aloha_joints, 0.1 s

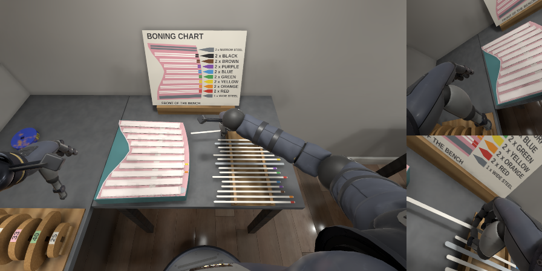R joints 35 32 -53 87 14 -68 63, 598 -206 819, 1 1 -100, 97 -26 0, 0, tips 17 37 106, 19 54 108, 7 44 70, -10 40 62, -21 40 56. L joints 9 37 1 144 35 -107 30, 401 269 1033, 0 0 -100, -100 0 0, 96, tips 15 12 123, 21 -106 124, 4 -106 125, -13 -107 122, -28 -104 102. Torso joints 765. Base. Head -13 53. Camera 123 -15 1468, 58 -13 -80, -22 -98 0
[0.150, 0.653, 0.018, 2.511, 0.604, -1.865, 0.528, 1.00, 0.015, 0.012, 0.123, 0.021, -0.106, 0.124, 0.004, -0.106, 0.125, -0.013, -0.107, 0.122, -0.028, -0.104, 0.102, 0.616, 0.559, -0.922, 1.519, 0.248, -1.181, 1.093, 0.00, 0.017, 0.037, 0.106, 0.019, 0.054, 0.108, 0.007, 0.044, 0.070, -0.010, 0.040, 0.062, -0.021, 0.040, 0.056, 0.765, 0.000, 0.000, 0.000, -0.219, 0.932]

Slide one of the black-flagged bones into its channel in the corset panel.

[0.149, 0.653, 0.018, 2.511, 0.604, -1.865, 0.528, 1.00, 0.015, 0.012, 0.123, 0.021, -0.106, 0.124, 0.004, -0.106, 0.125, -0.013, -0.107, 0.122, -0.028, -0.104, 0.102, 0.615, 0.550, -0.922, 1.517, 0.246, -1.179, 1.097, 0.00, 0.018, 0.038, 0.106, 0.019, 0.054, 0.108, 0.006, 0.043, 0.071, -0.010, 0.041, 0.062, -0.021, 0.039, 0.056, 0.765, 0.000, 0.000, 0.000, -0.217, 0.931]
